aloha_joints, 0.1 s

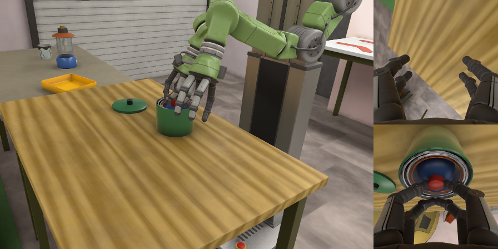R joints -40 -41 49 95 124 106 111, 384 -66 112, 43 -13 -89, 29 96 0, 24, tips 19 -19 146, 18 21 146, -18 5 141, -18 -6 141. L joints -13 -33 58 87 23 -108 73, 489 158 169, 42 11 -90, -79 -44 -43, 99, tips 19 58 146, 18 -57 147, -18 -57 147, -18 58 147. Torso joints 805. Camera 970 698 490, -59 -68 -44, -77 64 4
[-0.220, -0.574, 1.011, 1.522, 0.397, -1.882, 1.271, 0.78, 0.019, 0.058, 0.146, 0.018, -0.057, 0.147, -0.018, -0.057, 0.147, -0.018, 0.058, 0.147, -0.703, -0.714, 0.852, 1.661, 2.162, 1.856, 1.937, 0.19, 0.019, -0.019, 0.146, 0.018, 0.021, 0.146, -0.018, 0.005, 0.141, -0.018, -0.006, 0.141, 0.805]

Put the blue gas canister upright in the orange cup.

[-0.220, -0.574, 1.011, 1.523, 0.397, -1.882, 1.271, 0.79, 0.019, 0.058, 0.146, 0.018, -0.057, 0.147, -0.018, -0.057, 0.147, -0.018, 0.057, 0.147, -0.702, -0.701, 0.817, 1.650, 2.185, 1.810, 1.970, 0.07, 0.019, 0.000, 0.139, 0.018, -0.007, 0.135, -0.018, -0.007, 0.135, -0.018, 0.005, 0.135, 0.805]
